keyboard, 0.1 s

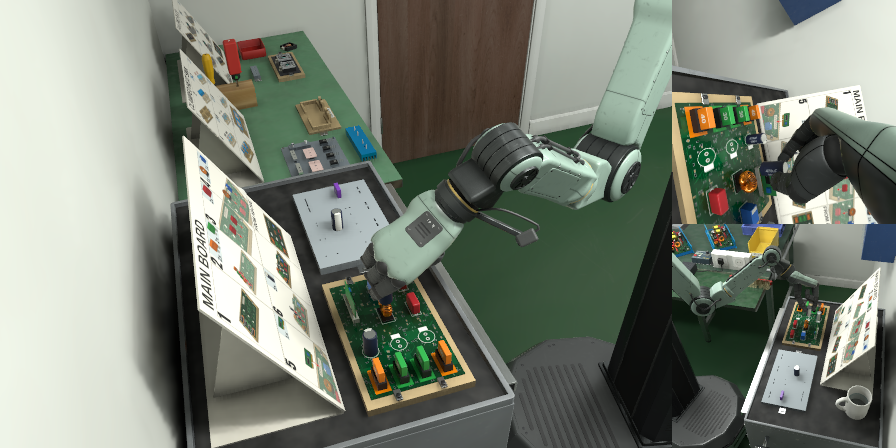R 26 613 638, -37 84 39, -73 0 -68, 5, tips 20 40 148, 22 74 150, 8 54 76, -14 51 68. Camera 710, -5 61 79, 100 8 0

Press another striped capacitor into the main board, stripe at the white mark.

> d5 f9 s11 e4 x5
